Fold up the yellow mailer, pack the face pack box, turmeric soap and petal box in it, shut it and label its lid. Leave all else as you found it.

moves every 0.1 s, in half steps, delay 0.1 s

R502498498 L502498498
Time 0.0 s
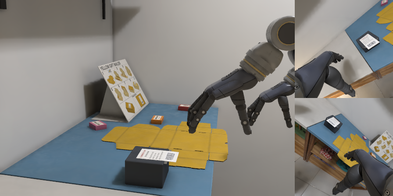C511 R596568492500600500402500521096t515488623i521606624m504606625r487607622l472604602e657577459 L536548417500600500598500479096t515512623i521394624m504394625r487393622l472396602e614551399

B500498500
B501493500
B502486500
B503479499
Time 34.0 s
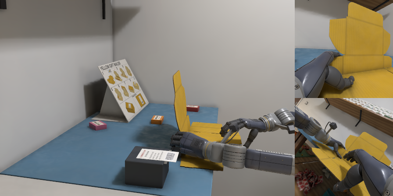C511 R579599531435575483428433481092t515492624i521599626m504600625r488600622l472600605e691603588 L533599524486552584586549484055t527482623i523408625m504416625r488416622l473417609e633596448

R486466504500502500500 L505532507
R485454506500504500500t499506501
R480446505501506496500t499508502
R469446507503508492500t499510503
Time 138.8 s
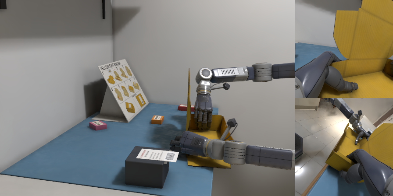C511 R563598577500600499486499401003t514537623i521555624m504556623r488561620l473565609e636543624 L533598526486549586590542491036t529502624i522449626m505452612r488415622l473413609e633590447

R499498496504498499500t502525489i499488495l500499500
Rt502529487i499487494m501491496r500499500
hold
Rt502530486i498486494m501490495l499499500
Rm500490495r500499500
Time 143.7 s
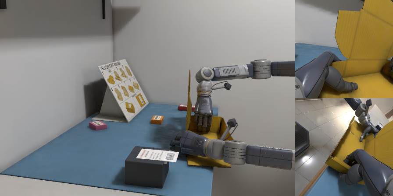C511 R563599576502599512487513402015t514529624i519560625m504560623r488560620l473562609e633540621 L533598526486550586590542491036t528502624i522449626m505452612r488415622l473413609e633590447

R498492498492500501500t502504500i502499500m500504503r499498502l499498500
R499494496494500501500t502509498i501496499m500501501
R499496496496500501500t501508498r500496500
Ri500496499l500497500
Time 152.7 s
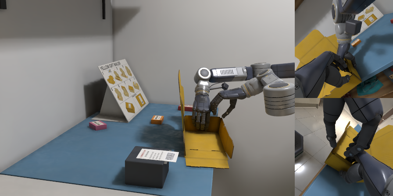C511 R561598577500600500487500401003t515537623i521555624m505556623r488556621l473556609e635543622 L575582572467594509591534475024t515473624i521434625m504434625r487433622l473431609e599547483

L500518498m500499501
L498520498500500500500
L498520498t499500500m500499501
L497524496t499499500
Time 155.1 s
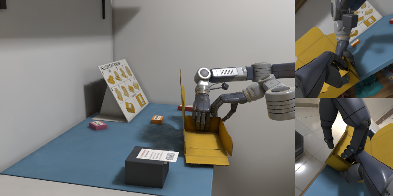C511 R561599577500600500486500401003t514537623i521555624m504556623r488556621l473556609e634544622 L576585572466593510590536475037t515479624i521427626m504428625r487427622l473423610e599548482

L502446500t500526500i499468497m501464497r500479501l500481497
L507438493500500500500i499482499m500463497r500483500l500488496
L506450483500504498500i499492500m500467495r500486499l500491496
R510502497501500504500t500526488i499484493m500493496r501493497 L500464460497510496500i500494499m500478495
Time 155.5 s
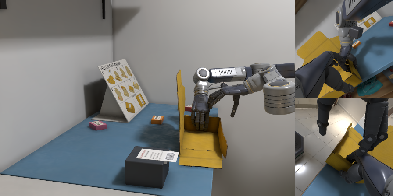C511 R561599577502600500486500401003t515538623i521556625m504556623r488555621l473555608e634543622 L577574570467594510590534473094t515505624i521401626m505390622r487405622l473405607e598544482

R510502497501504504500 L500478431495520493500m499504502l499495498e495492410
R510502497500506502500 L494484404497530490500i500501500m499515504e505496366
R512500496500506502500 L489490382496536488500m499516504e523502339
R512500496500506502500 L482496375496538488500e547510334
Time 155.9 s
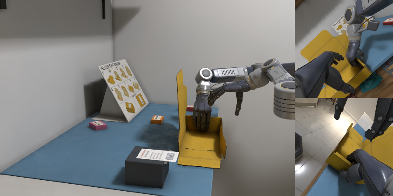C511 R562599576500600500483500402003t515538623i520556625m504556623r488555621l473555608e637544625 L575571551476596513585527454092t515505624i521400625m504397624r487401622l472401605e600543454

R512500496500506500500 L472500377497536492500m500503501e566512343
R512502496500506500500m501493496l499500500 L462504378497532496500
R510502499500506500500 L455508381497530496500
R508500501500506500500 L449512384498530498500
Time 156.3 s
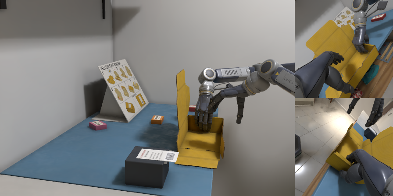C511 R564599576500600500478500402003t515538623i520556625m504556623r488555621l472555608e639544627 L568572524484597516571522433090t515505624i521401625m504400625r487401622l472401605e616546424

R506502501 L450514388498528498500
L455512399498524500500e547518463
L466510418498522500500e529514480
L478506447500516500500e513512494
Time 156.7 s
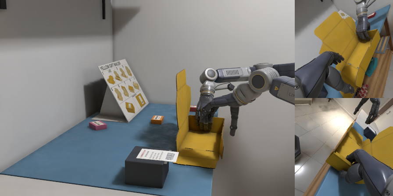C511 R565599576500600500477500403003t515538623i520556625m504556623r488555621l472555608e640544628 L558575502488598517557521421090t515506624i521401625m504400625r487401622l472401605e627550415

L491502479500506500500
hold
hold
hold
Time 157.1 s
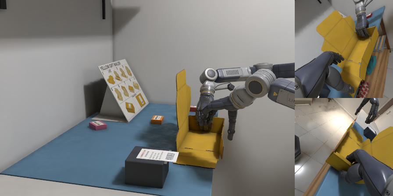C511 R565599576500600500477500403003t515538623i520556625m504556623r488555621l472555608e640544628 L556575499488598518555522419090t515506624i521401625m504400625r487401622l472401605e628550415

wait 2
Rt499525488r501494497l501500500 L504500501
hold
L502498502
hold
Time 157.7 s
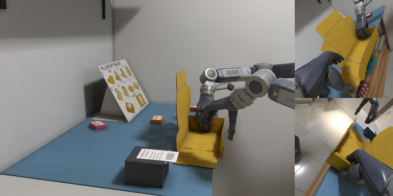C511 R565599576500600500477500403003t515538623i520556625m504556623r489555620l473555608e640544628 L556575499488598518555521419090t515506624i521401625m504400625r487401622l472401605e628550415

hold
R502500502500498500500
R502500502500496500500
R501500504500494502500
R499500504500494502500t499525489r500495498
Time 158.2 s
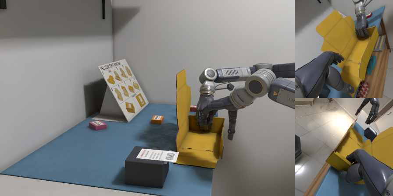C511 R565599576500600500479500402003t515538623i520556625m504556623r489555620l473555608e639544627 L556575499488598518555521419090t515506624i521401625m504400625r487401622l472401605e628550415

R499500504500494500500 L502500502
R500500502500494500500
R500502502
hold
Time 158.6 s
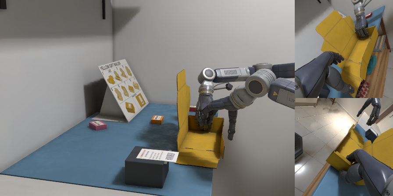C511 R564599576500600500483500401003t515538623i520556625m504556622r488554620l473555608e638544626 L556575499488598518555521419090t515506624i521401625m504400625r487401622l472401605e628550415

hold
R502500500
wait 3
R502498500
hold
hold
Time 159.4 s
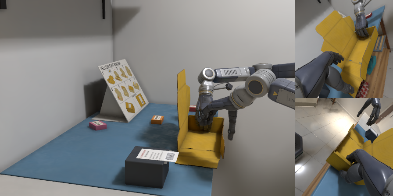C511 R564598576500600500483500401003t515537623i520556625m504556622r488554620l473555608e638544626 L556575499488598518555521419090t515506624i521401625m504400625r487401622l472401605e628550415

hold
Rt498518493i500488495m500495497r501496498
Rt499505498i500496499m500498499r500499500
Rt500499500i500501500m500501500r500501500l500501500
Rt500498500i500502500m500502500r500503500l500503500
Rt500497500i500503500m500504500r500504500l500504500
Rt500496500i500505500m500505500r500506500l500506500
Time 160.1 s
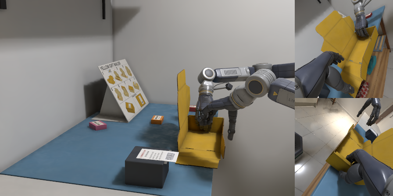C511 R564598576500600500483500401009t515534623i520559625m504558623r488557620l473558608e638544626 L556575499488598518555521419090t515506624i521401625m504400625r487401622l472401605e628550415

Rt500490501i500511500m500510502r500510501l500509501
Rr499510501l500510501
Ri500506500m500506502l499509500
Rr499504500
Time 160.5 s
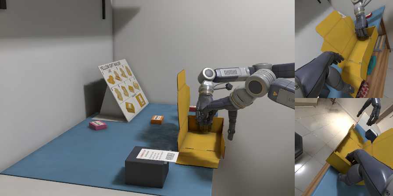C511 R564598576500600500483500401028t515525624i520569625m504568625r488568622l473569609e638544626 L556575499488598518555521419090t515506624i521401625m504400625r487401622l472401605e628550415

Ri501500500
Rr500501500l500501500
Rm500501500
hold
R502496500500502500500
R500478500500508500500
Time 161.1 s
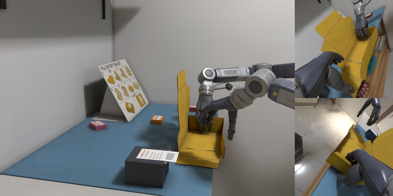C511 R564598576500600500483500401030t515524624i521569625m504569625r487570622l472572609e638544626 L556575499488598518555521419090t515506624i521401625m504400625r487401622l472401605e628550415

R498458500500514500500
R498446498500514500500
R499438494500510500500
R499432492500510502500e499462504
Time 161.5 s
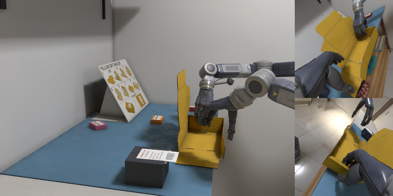C511 R563587576500600500473500404030t515524624i521569625m504569625r487570622l472572609e639539628 L556575499488598518555521419090t515506624i521401625m504400625r487401622l472401605e628550415

R498432486499516504500e503462508
R496448472497534508500e514468516
R492464459497552510500e521466519
R490476455496562513500e516460514
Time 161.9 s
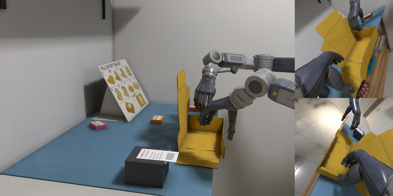C511 R562576571496600500455498411030t515524624i521569625m504569625r487570622l472572609e642531632 L556575499488598518555521419090t515506624i521401625m504400625r487401622l472401605e628550415

R487484453494560513500e507454503
R484500456489552508500e492460489
R480520460486542504500e481480480
R478544471488528500500e477508479
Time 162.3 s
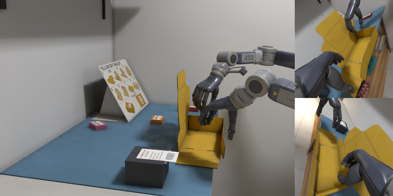C511 R558575561488599498423490438030t515524624i521569625m504569625r487570622l472572609e642522630 L557575499488598518555521419090t515506624i521401625m504400625r487401622l472401605e628550415

R481562480490516499500
R489570492494508499500
R500566498
R504558501e493528497
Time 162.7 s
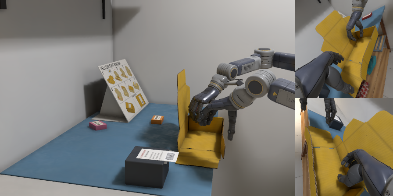C511 R554589557489599493416487447030t515524624i521569625m504569625r487570622l472572609e638530628 L556575499488598518555521419090t515506624i521401625m504400625r487401622l472401605e628550415

R504550501
R502538500
R502532500
R502528502
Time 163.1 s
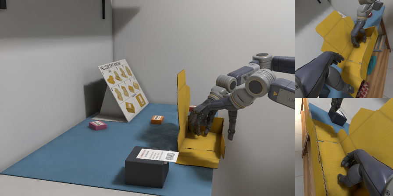C511 R554599557489599493416487447030t515524624i521569625m504569625r487570622l472572609e638534627 L556575499488598518555521419090t515506624i521401625m504400625r487401622l472401605e628550415

R502532502
R502534502
Rt500499501
hold
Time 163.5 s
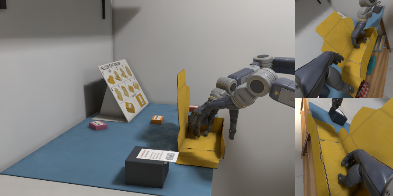C511 R555599557488599493416486447028t514526623i521569625m504569625r487570622l472572609e637535627 L557575499488598518555522419090t515506624i521401625m504400625r487401622l472401605e628550415

Rt501498502
R500532502t501497502 L492502497500502500500
L464506485500510500500
Rt501497502 L432514475500518498500
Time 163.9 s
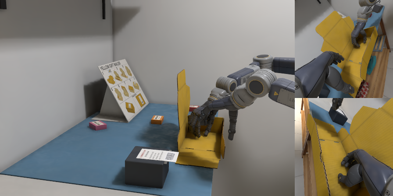C511 R554599557489599493416487447028t515526624i521569625m504569625r487570622l472572609e637535627 L555575499488598518554521418090t515506624i521401625m504400625r487401622l472401605e626551416

L411520470500524498500
Rt501496502 L403528471500526500500
L409538485500522502500e441490565
L419546499498514502500
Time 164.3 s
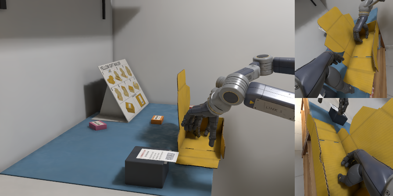C511 R554599557489599493416487447029t515525624i521569625m504569625r487570622l472572609e637535627 L536581493493598520538522410090t515506624i521401625m504400625r487401622l472401605e614551429

L437546509498506500500
L454544517498502500500
L465540523498500502500
L476534530
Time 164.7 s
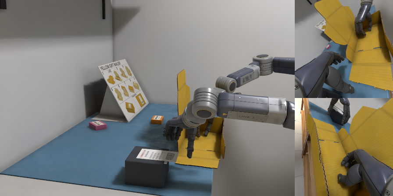C511 R554599557489599493416487447029t515525624i521569625m504569625r487570622l472572609e637535627 L524590496494598520533521408090t515506624i521401625m504400625r487401622l472401605e606551443

Rt501497501 L491520536
L505508534
Rt501496501 L519502520
L531502504e519512465
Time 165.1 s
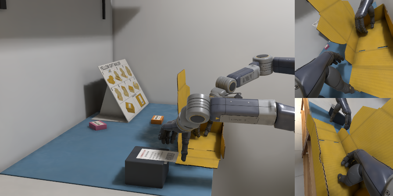C511 R554599557489599493416487447029t515525624i521569625m504569625r487570622l472572609e637535627 L524594503493598520533521408090t515505624i521401625m504400625r487401622l472401605e606553444

L544500498498498498500e527510452
L557500504495494497500e533512447
L563500519489484495500i501500500
L563500533487478494500
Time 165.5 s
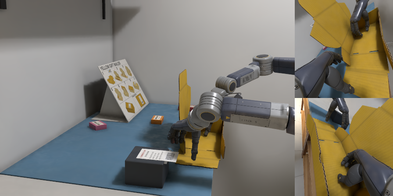C511 R554599557489599493416487447030t515524624i521569625m504569625r487570622l472572609e637535627 L534594503493598516538518409090t515506624i520400625m504400625r487401622l472401605e613555433

Rt502496502 L555496543491474495500
L543496546495472497500
L532500554502470502500e501484492
L522502557509468505500i501500500
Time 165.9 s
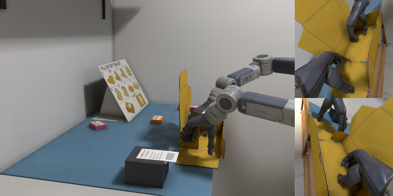C511 R554599557489599493416487447029t515525625i521569625m504569625r487570622l472572609e637535627 L546593512493599509556512418090t515506624i521401625m504400625r487401622l472401605e614552429

L516502552511466508500
L513502549511466508500i501499500
L504500544509466509500
L497502539507466509500
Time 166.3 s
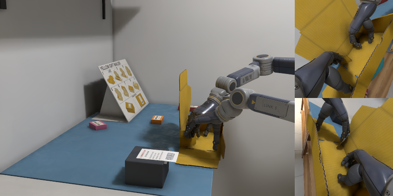C511 R554599557489599493416487447029t515525625i521569625m504569625r487570622l472572609e637535627 L549593524484598514574521436089t515506624i521401626m504401625r487401622l472401605e613555432

L493502535505466507500
Rt502495500 L490502530505466505500i499500500
L491500523503472506500m501498500
L494500515501480504500
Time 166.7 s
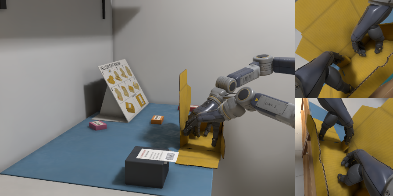C511 R554599557489599493416487447029t515525624i521569625m504569625r487570622l472572609e637535627 L548593531475596513586528458089t515505624i521401625m504402626r487401622l472401605e611561441

L496494501500494500500
Rt501495502 L500482486497510494500e495472482
L506466473494522489500e497450464
L509456464492530485500
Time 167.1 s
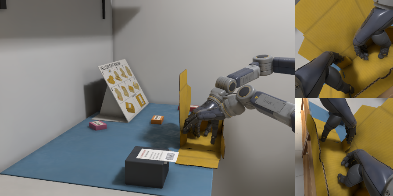C511 R554599557489599493416487447029t516525624i521569625m504569625r487570622l472572609e637535627 L548590530477597511587526457090t515505624i521401626m505400626r487401622l472401605e610556438

L512450458490532483500
L516450457488530484500m499501500
L518456459490524485500
Rt501494502 L522466458492518489500
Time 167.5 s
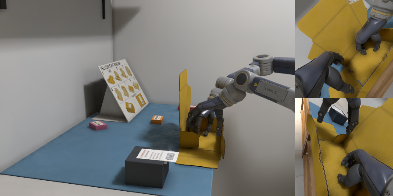C511 R554599557489599493416487447029t515525624i521569625m504569625r487570622l472572609e637535627 L552580521490599507577512437090t515505624i521401626m504400625r487401622l472401605e611545431

L533480445495504493500
L546492429499494496500e550500440
L557498421502490498500e565504432
Rt500495502 L564500424500490500500e572504435
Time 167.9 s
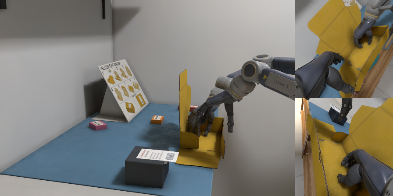C511 R554599557489599493416487447030t515524624i521569625m504569625r487570622l472572609e637535627 L561575507494600505576508436090t515505624i521401626m504401626r487401622l472401605e621545419

L569508446
L570520468500502498500
L556538484500506498500
Rt502494501 L537554493498506498500
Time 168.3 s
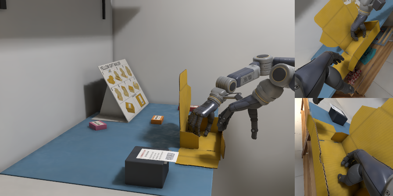C511 R554599557489599493416487447029t514525625i521569625m504569625r487570622l472572609e637535627 L576578496494600505577508437090t515505624i521401626m504401626r487401622l472401605e635550410

L516568500e527534494
L500572502500502498500e520534501
L488550500500506500500e510522503
L475524497500512500500
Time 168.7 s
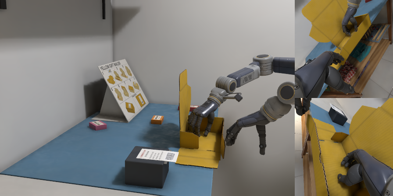C511 R554599557489599493416487447030t515524625i521569625m504569625r487570622l472572609e637535627 L579592496495600505575507435090t515505624i521401626m504401626r487401622l472401605e640556409

L457508496500520500500
Rt502494501 L441502498500524500500
L443502508500516500500
L449504521500506500500m500499500
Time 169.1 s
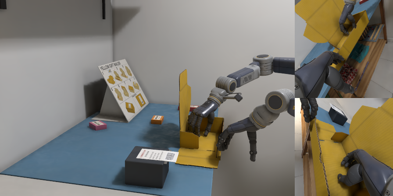C511 R554599557489599493416487447030t515524624i521569625m504569625r487570622l472572609e637535627 L570594495495600506565507424089t515505624i521401626m504402626r487401622l472401605e634555412

L457508536e454494531
L464512548e454494533
L477514552m500498499e460502534
Rt502495501 L492514556e466502531
